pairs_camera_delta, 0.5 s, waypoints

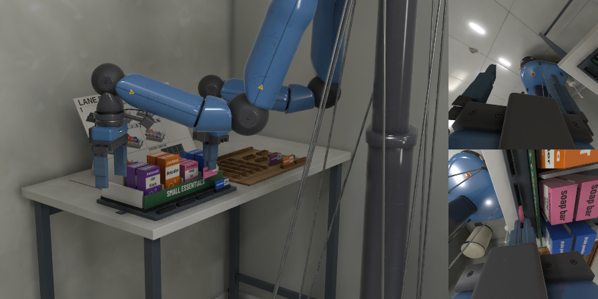R -40 43 2018, -2 96 27, -78 -19 60, 4. L -260 62 1615, -1 97 25, 26 -24 94, 94. Base. Camera 640, 0 -97 -25

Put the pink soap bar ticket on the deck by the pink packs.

R: position x=-15 y=+34 z=-16 rotation rx=-0.5 ry=-0.1 rz=+0.3 grip=-4 | L: position x=+0 y=+0 z=+0 | base forward=+0 left=+0 turn_left=+0.0
